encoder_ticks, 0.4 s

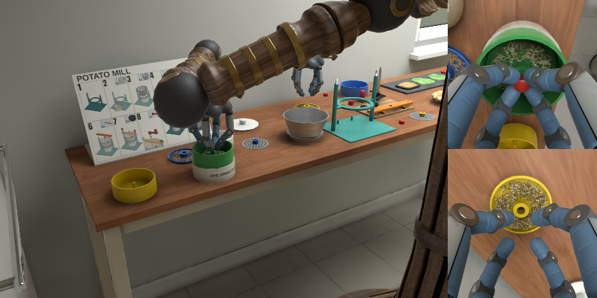R joints 58 77 -99 94 77 -82 -51, 696 -364 86, 0 0 -100, 0 100 0, 39, tips 0 -29 179, 29 0 179, 0 29 179, -29 0 179. L joints 67 70 -99 119 68 -92 86, 564 299 100, 0 0 -100, -85 -53 0, 13, tips 0 16 177, 17 -1 178, 0 -17 177, -16 0 178. Torso joints 441. Base. Camera -348 1081 642, 67 -61 -42, -69 -73 -4
2705,2929,918,3119,2922,1120,1462,39,0,-29,179,29,0,179,0,29,179,-29,0,179,2808,2847,920,3404,2825,1004,3023,13,0,16,177,17,-1,178,0,-17,177,-16,0,178,441,0,0,2048

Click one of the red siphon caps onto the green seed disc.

2705,2929,918,3119,2922,1120,1462,39,0,-29,179,30,0,178,0,29,179,-29,0,179,2810,2835,906,3395,2808,1013,3016,0,0,-4,164,-13,0,158,0,12,157,15,0,156,441,0,0,2048
